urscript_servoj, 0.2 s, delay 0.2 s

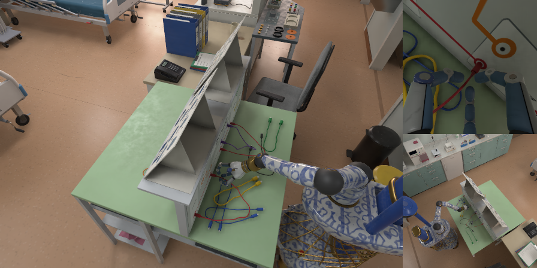R joints 125 -54 118 115 131 44 -16, 659 108 68, 74 19 -64, 26 -97 1, 23, tips 0 -20 132, 16 9 132, -17 10 132. Torso joints 466. Base. Camera 527 788 1185, 21 -62 -75, -95 -32 0
servoj([2.1814, -0.9469, 2.0668, 2.0093, 2.2873, 0.7597, -0.2709])
rq_move(214)
set_thumb([0.000, -0.020, 0.132])
set_index([0.016, 0.009, 0.132])
set_middle([-0.017, 0.010, 0.132])
set_torso([0.466])
set_base([0.000, 0.000, 0.0000])

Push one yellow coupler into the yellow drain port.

servoj([2.2374, -0.8363, 2.0187, 1.9530, 1.7739, 0.8864, -0.1530])
set_thumb([0.000, -0.020, 0.133])
set_index([0.016, 0.009, 0.133])
